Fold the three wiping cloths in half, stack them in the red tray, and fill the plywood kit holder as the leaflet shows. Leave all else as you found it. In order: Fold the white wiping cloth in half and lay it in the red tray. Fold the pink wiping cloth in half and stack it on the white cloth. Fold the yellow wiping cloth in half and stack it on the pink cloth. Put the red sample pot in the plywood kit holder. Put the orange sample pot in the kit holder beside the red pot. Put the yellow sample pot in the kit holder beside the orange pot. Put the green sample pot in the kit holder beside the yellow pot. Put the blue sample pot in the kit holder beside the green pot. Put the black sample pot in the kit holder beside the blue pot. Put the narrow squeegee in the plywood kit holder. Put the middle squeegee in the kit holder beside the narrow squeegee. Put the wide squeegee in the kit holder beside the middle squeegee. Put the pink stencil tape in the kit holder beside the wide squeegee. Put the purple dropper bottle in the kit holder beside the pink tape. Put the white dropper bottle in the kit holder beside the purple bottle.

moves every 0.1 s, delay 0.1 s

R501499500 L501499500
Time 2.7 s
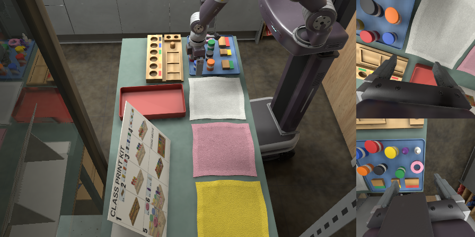C554 R538743583501600500481500598094e558619585 L518746505499600500519500402094e562634503

R501499498500499500500 L502499499500501500500
R501499495500498500497 L502499497500503500497
R502499490500495500500 L504499494500506500500
R502499484500492500497 L506499492500510500497
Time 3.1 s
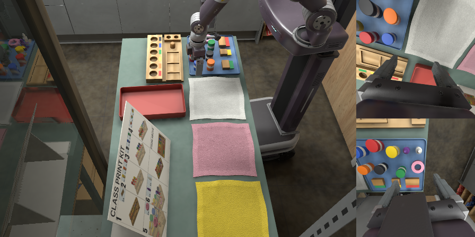C554 R538743581501600500478500597091e558619583 L519746503499600500514500401091e562634502

R503499479500490501500 L508500489500513500500
R503500475500488501497 L509500486500515500497
R503500473500487500500 L509500485500517500500
R503500473499487500496 L509499486500517500496
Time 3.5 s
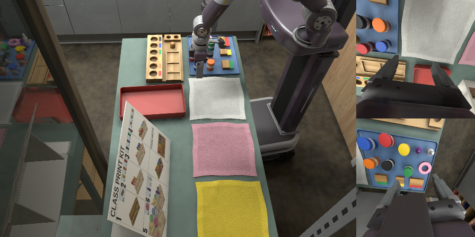C554 R539743571500600501461499592085e559619576 L522746498499600500492500400085e563633499

R504500473499487500500 L509500486500517500500
R504500473500486500497 L510500486500517500497
R503500473500486500500 L509500486500517500500
R503500473499487500497 L509500486500517500497
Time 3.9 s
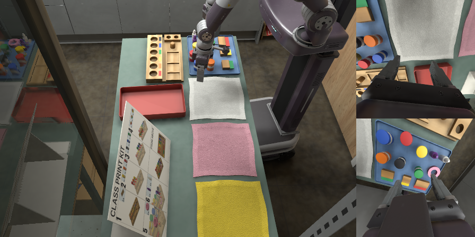C554 R539744560500600501444499583078e561620568 L525746492499600500468500405078e565631495

R503500474499487500500 L510501486500516500500
R504501474499486500497 L509501486500517500497
R503501474499486500500 L509501486499517500500
R503501473500487500497 L509501486499517500497
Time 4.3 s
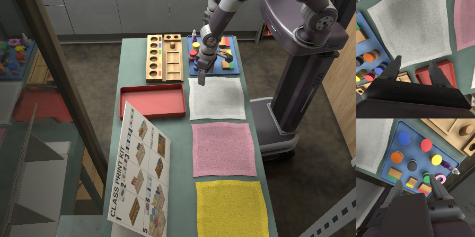C554 R540744549500600500429500570072e562622561 L529747486499600500445500416072e566631491

R503501473500487500500 L509501486500517500500
R503501474499487500497 L509501486500517500497
R503502474499487500500 L510501486500517500500
R503502474499487500497 L510501487500517500497
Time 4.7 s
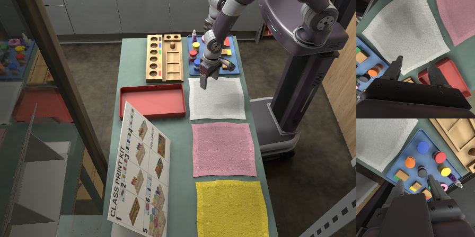C554 R541745538500600500417500555066e564624554 L532748480499600500426500433066e567630487

R504502474500486500500 L509502486500516500500
R503502474500487500496 L508502486500516500496
R503503474499487500500 L509503486499517500500
R503504474499487500497 L509503487499517500497
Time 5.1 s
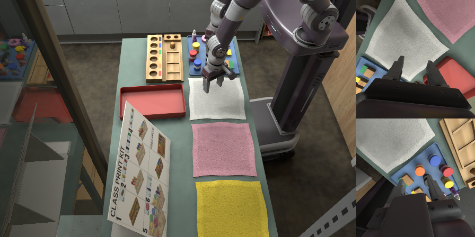C554 R541747526500600501407500538059e566627548 L536749474500600500412500453059e568631482

R503507475499487500500 L509506487500517500500
R503511474499486500497 L509510487500517500497
R503517475499486500500 L509514487500517500500
R503521475499487501500 L509517487500517500500
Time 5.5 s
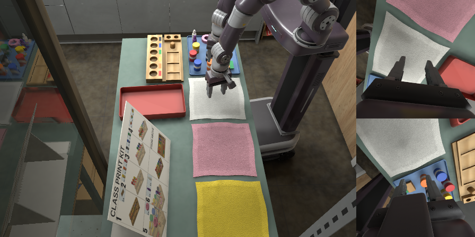C554 R542752515501600500402500518053e567634541 L540754468500600501403500476053e568634478

R503522476499488501500 L508517488500516500500
R502520479500489500497 L508516489499514500497
R502516484500492500500 L506512492499510501500
R502510490499495500500 L505508495500507501500
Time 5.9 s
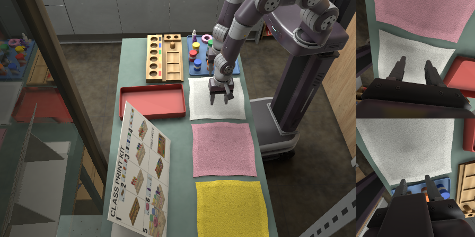C554 R543760506500600501400500503050e567644534 L542761463500600500400500496050e567639473

R502505495499497500500 L503503498500504500500
hold
R500499501
hold
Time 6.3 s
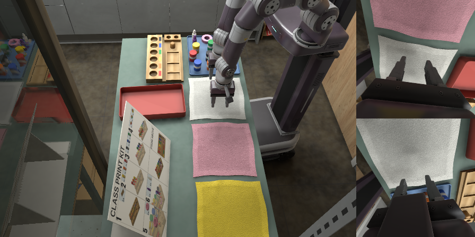C554 R543762504500600500400500500050e567646533 L543762462500600500400500500050e567640472

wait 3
R501498502 L501498502
hold
R501499502
hold
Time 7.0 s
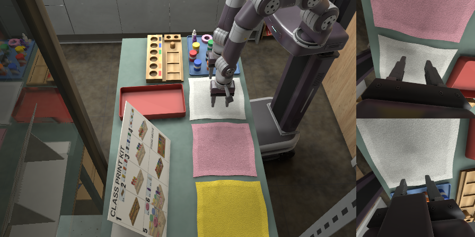C554 R543762504500600500400500500050e567645533 L543762462500600500400500500050e567640473

L501499501
L501500501
R501502501 L500502501
R500506501 L500506501
R499513501 L499512501
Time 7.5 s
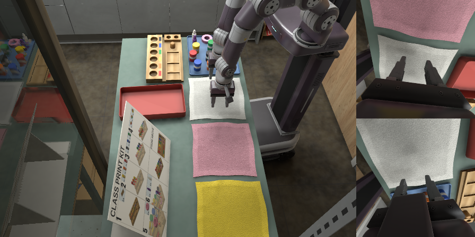C554 R543763504500600500400500500050e567646533 L543763462500600500400500500050e566641472

R499518501499500501500 L498517501
R499520501 L497520501
R499519501 L498519501499500501500
R499513501 L498513501
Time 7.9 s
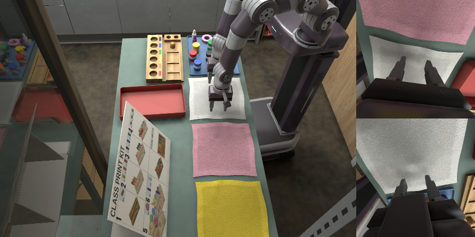C554 R542771504500600500400500500050e565653532 L542771462500600500400500500050e563649472

R500508501 L499507501
hold
L501500501
hold
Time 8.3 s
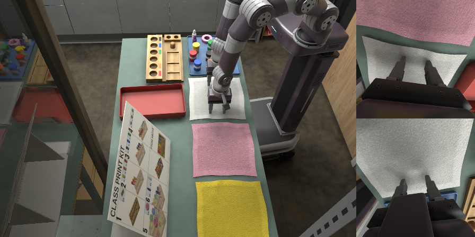C554 R542774504500600500400500500050e565655531 L541774462500600500400500500050e563651472

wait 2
R501500501 L500500501
R501502501 L501501501
R500502501 L501502501
R500502501
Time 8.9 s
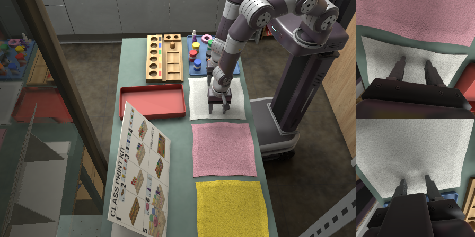C554 R542774504500600500400500500050e565656531 L541774462500600500400500500050e563651471

R501502501 L500501501
R501502502 L500501501
R501502501 L501502501
R501502501 L501502501
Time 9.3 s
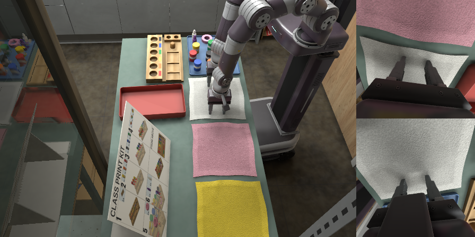C554 R542776505500600500400500500050e564657531 L541775462499600500400499500050e562652471

R501502501
R500502501
R500502501
R500502501
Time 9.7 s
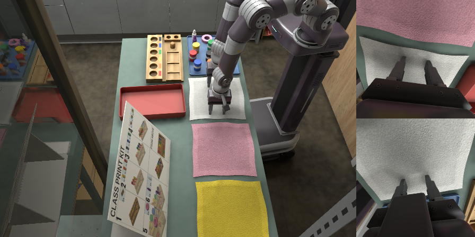C554 R542776505500600499400500500050e564658531 L541775462499600500400499500050e562652471

hold
R500502501
hold
hold
R500502501500500500492 L501501501500500500492
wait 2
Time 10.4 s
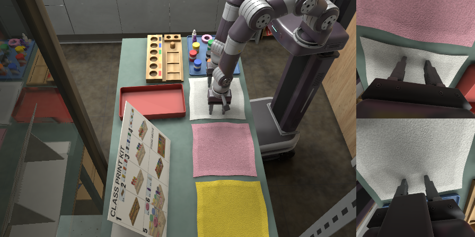C554 R542776504500600500400500500043e564658531 L541775462499600500400499500043e562652471

hold
R501502501500499500493 L501501501500500499493
R501501501
R501501501500500500492 L501501501500500500493
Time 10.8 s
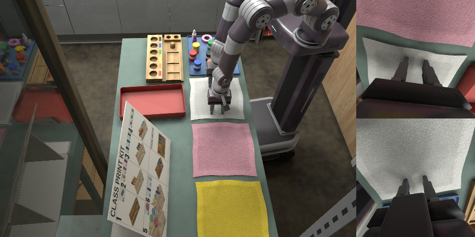C554 R542776504500600500400500500038e564658531 L541775462500600500400500500037e562652471

R501502501
R501502501500500500493 L502501501500500500493
hold
R501502502500500500493 L501502501500500500492
